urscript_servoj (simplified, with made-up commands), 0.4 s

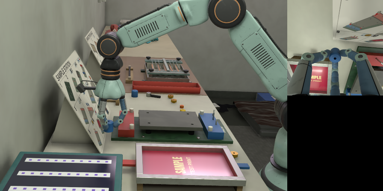R joints 9 24 83 2 62 105, 527 -85 112, 1 1 -100, -42 -91 -1, 25, tips 0 -21 146, 18 11 146, -17 10 146. Torso joints 208. Base. Camera 475 1034 561, -5 -95 -30, -100 3 5
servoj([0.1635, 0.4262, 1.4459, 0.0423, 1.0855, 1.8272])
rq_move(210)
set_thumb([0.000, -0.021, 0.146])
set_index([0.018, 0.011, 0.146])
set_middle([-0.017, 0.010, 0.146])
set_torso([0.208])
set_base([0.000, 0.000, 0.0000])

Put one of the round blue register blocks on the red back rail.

servoj([0.3408, 0.4415, 1.4031, 0.0684, 1.1284, 1.7157])
rq_move(237)
set_thumb([0.000, -0.002, 0.137])
set_index([-0.004, -0.002, 0.133])
set_middle([0.007, -0.004, 0.131])
set_base([0.000, 0.000, -0.0001])
